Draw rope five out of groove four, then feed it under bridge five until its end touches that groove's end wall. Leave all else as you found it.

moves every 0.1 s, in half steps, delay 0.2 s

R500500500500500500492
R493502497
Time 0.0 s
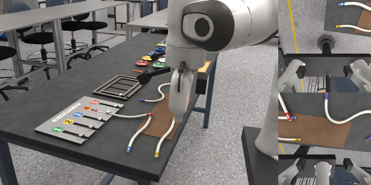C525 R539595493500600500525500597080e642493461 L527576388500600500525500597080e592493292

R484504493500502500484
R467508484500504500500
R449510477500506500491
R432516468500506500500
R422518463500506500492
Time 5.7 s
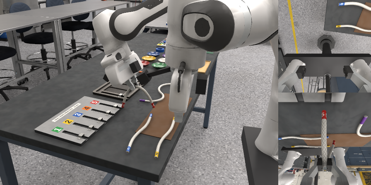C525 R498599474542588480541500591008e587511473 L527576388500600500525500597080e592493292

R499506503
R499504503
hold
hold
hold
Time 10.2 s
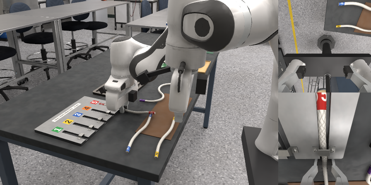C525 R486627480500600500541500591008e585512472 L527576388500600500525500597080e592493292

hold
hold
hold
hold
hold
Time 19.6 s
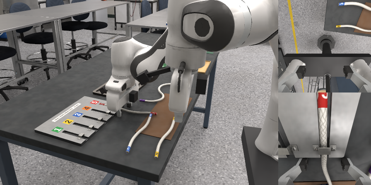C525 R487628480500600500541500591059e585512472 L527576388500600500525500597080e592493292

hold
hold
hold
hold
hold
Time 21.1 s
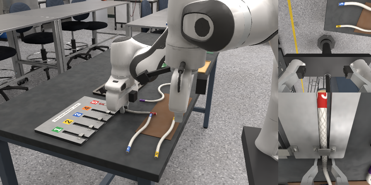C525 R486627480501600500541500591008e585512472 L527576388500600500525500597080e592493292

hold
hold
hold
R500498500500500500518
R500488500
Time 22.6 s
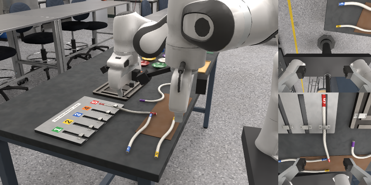C525 R490604479500600500542500591080e598503469 L527576388500600500525500597080e592493292

hold
hold
hold
hold
hold
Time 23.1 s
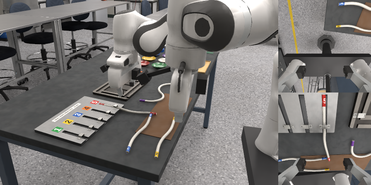C525 R490604479500600500542500591080e598503469 L527576388500600500525500597080e592493292

hold
hold
hold
hold
hold
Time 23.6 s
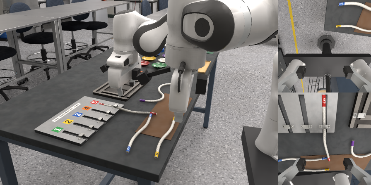C525 R490604479500600500542500591080e598503469 L527576388500600500525500597080e592493292

done
